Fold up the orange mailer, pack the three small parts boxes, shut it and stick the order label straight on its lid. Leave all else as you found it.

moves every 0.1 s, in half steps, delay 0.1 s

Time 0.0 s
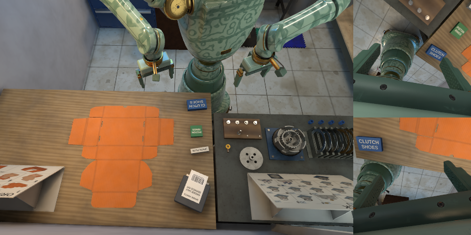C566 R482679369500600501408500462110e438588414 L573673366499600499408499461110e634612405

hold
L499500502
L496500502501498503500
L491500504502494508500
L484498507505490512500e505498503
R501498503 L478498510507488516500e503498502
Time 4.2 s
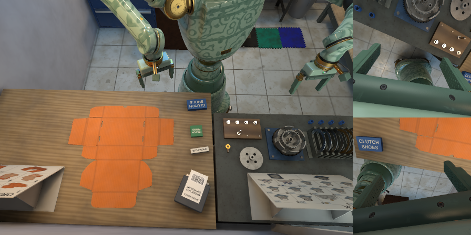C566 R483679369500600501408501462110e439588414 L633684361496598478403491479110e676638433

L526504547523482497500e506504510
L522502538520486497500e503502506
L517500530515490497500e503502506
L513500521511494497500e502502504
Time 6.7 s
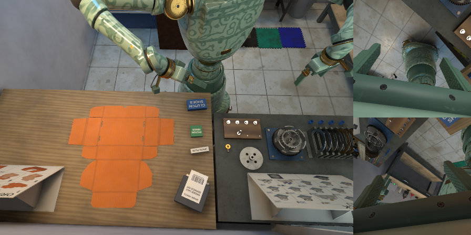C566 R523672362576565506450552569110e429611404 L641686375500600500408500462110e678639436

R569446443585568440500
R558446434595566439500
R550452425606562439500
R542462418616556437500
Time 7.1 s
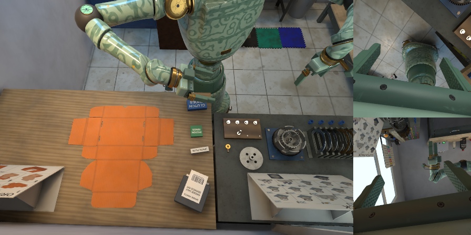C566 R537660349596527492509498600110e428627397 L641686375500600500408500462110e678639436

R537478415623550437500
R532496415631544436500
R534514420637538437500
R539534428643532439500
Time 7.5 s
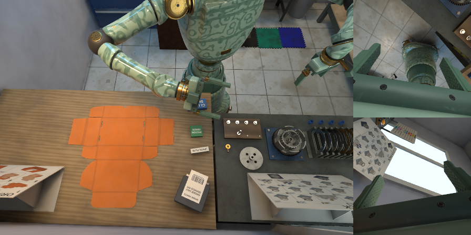C566 R545657330595500469515412545110e432647390 L641686375500600500408500462110e678639436

R547554442646524438500
R557568461646520442500
R563578478645516451500
R566580494636516467500
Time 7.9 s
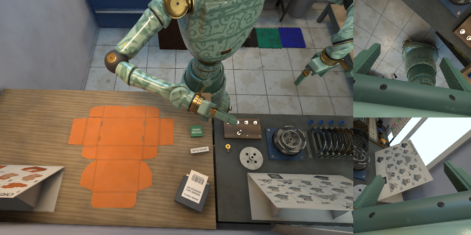C566 R556670319589505454474423441110e443664382 L641686375500600500408500462110e678639436

R562580505626516484500
R549572514610514505500
R532558521590514519500e544482456
R516548528579516527500e539468456
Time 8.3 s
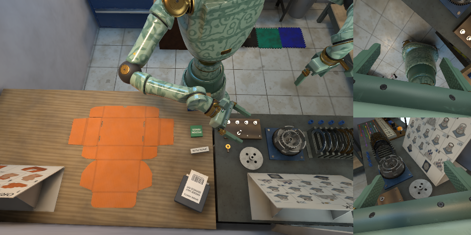C566 R568686321584539463460499408110e455671374 L641686375500600500408500462110e678639436

R504538534570518531500e537464459
R495528536563518536500e536462461
R485520538554518538500
R477512536547520538500
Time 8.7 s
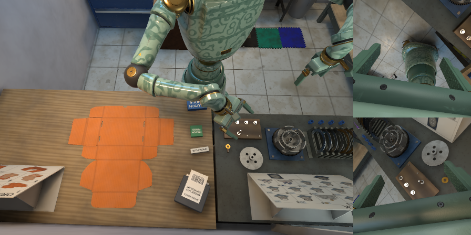C566 R569694328566573481444532424110e464663365 L641686375500600500408500462110e678639436

R472502533538520538500
R466494527530518540500
R465490521524518539500
R465484517519518536500
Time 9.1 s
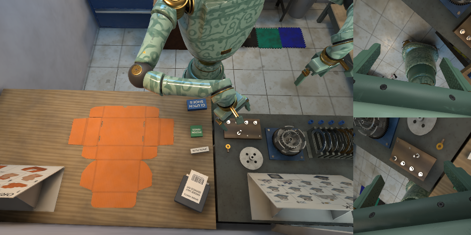C566 R562695334540592495424530443110e470655359 L641686375500600500408500462110e678639436

R465480512513516533500e522464485
R465478510510514531500e520468489
R467478506505512528500e519470490
R473480503502510524500
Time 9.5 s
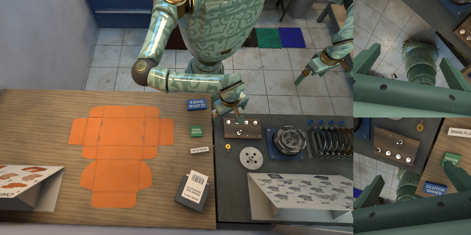C566 R554690337517599500412515455110e475646356 L641686375500600500408500462110e678639436

R477482501501508519500
R482482499501508514500
R487486499500506512500e509488496
R491490500500504509500
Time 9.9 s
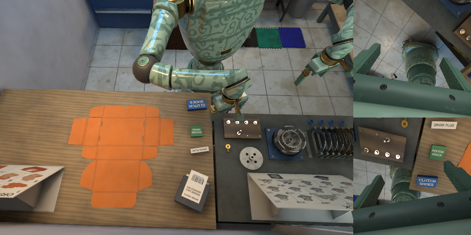C566 R549687337503600500408503461110e477640354 L641686375500600500408500462110e678639436

R496494500
R497498501
hold
hold
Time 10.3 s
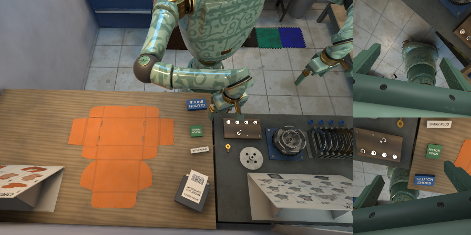C566 R548686337500600500408500462110e478639354 L641686375500600500408500462110e678639436

hold
R500504500 L500504500
R500518500e500496496 L500518500e504496498
R500536500e498502492 L500536500e506502497
R501548498e498516492 L500548500502500501500e507518495
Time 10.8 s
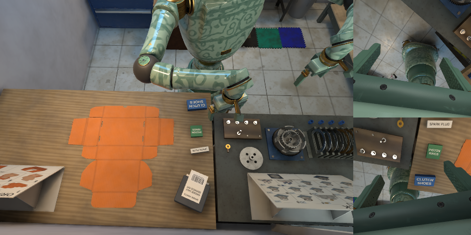C566 R548688337500600500408500462110e478639354 L641688375500600500408500462110e678639436

R501546498e500522491 L500548500e507524495
R499546502502500501500e499528490 L499546502e507528495
R499542502e499528490 L499540502e507528495
R499536502500500500500e498526492 L500536500e507526495
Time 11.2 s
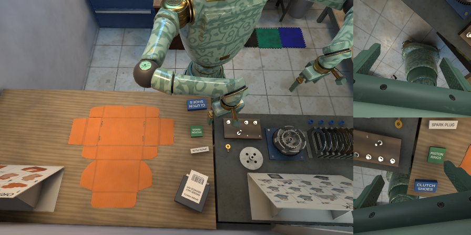C566 R549699336500600501408500462110e478644352 L641699375500600501408500462110e680644435

R499532502e498524492 L502532501e507524495
R501528503e498520492 L501528503e509520496
R499520502e498516492 L498520503498500499500e506516497
R500506500498500499500e498502496 Le503502499
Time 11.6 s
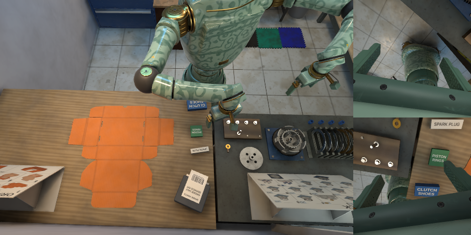C566 R548707337500600501408500462110e477649350 L641707375500600501408500462110e682650434

R499498502 L499498502
hold
hold
hold
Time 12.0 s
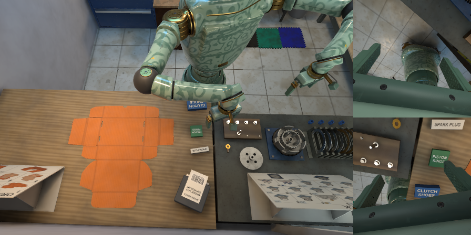C566 R548707337500600500408500462110e477649350 L641707375500600500408500462110e682650434

hold
B499496498
B498491495
B496485492
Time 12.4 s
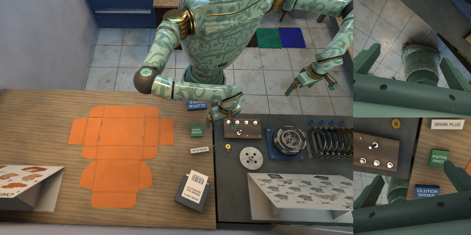C566 R548707337500600500407500462110e476650350 L640708375500600500407500462110e682650434

B495479489
B494474487
B492468484
B491463481
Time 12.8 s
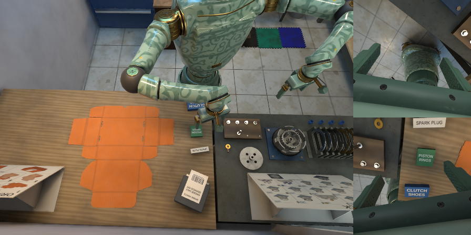C566 R535707335500600500406500465110e463650351 L628708370500600500406500465110e672650428

B490459479
B488455477
B487452476
B487449474
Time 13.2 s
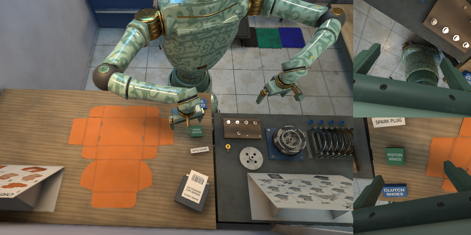C566 R508708334500600500404500471110e438650354 L603708363500600500404500471110e650650418

B486446472
B486445472
R501498503 B486444471
B485445471
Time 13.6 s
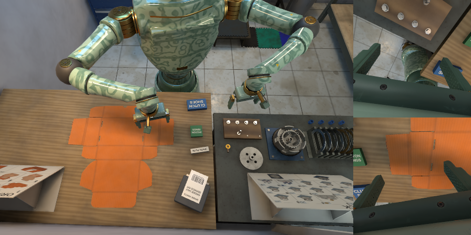C566 R473708335500600500402500479110e404650361 L570708356500600500402500479110e622650407

B485445472
B486445473
B487448474
B488451475
